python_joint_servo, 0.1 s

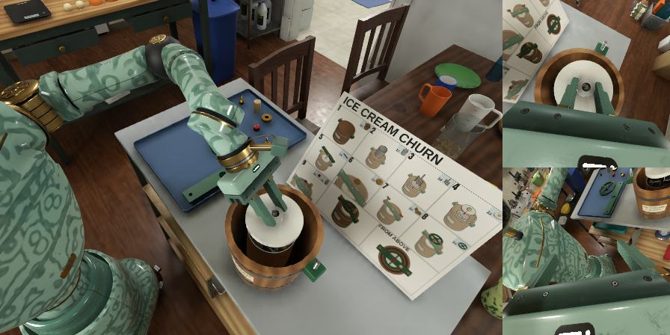R joints 86 57 -26 113 -77 112 -36, 356 -191 347, -15 82 -55, 93 -7 -37, 110. L joints 116 31 -89 92 -120 75 14, 639 79 215, 56 -32 -77, -49 -87 1, 30. Torso joints 261. Base. Camera 607 -191 686, -4 62 -78, 99 11 4
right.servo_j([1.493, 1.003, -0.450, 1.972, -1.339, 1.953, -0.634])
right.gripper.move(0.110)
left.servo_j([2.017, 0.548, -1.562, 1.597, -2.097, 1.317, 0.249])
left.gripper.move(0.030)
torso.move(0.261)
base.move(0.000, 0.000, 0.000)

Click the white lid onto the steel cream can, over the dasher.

left.servo_j([1.975, 0.561, -1.572, 1.623, -2.131, 1.282, 0.283])
left.gripper.move(0.000)
